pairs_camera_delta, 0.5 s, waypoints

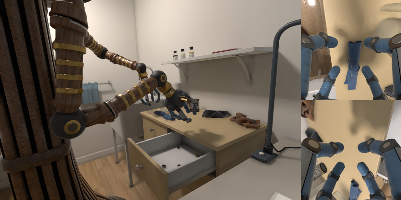R 212 83 845, 62 65 45, -78 45 44, 48, tips 0 -34 179, 34 0 179, 0 34 179, -34 0 179. L 8 15 1243, 28 92 29, 23 -36 90, 80, tips 0 50 179, 50 0 179, 0 -50 179, -50 0 179. Base. Camera 494, -7 -98 -18

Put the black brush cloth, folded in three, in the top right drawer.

R: position x=+155 y=-19 z=+127 rotation rx=-11.1 ry=-2.5 rz=+19.4 grip=+1 index index_x=+0 index_y=+0 index_z=+0 middle middle_x=+0 middle_y=+0 middle_z=+0 ring ring_x=+0 ring_y=+0 ring_z=-1 | L: position x=+0 y=+0 z=+0 rotation rx=+0.0 ry=+0.0 rz=+0.0 grip=-1 thumb thumb_x=+0 thumb_y=+0 thumb_z=+0 index index_x=+0 index_y=+0 index_z=+0 middle middle_x=+0 middle_y=+0 middle_z=+0 ring ring_x=+0 ring_y=+0 ring_z=+0
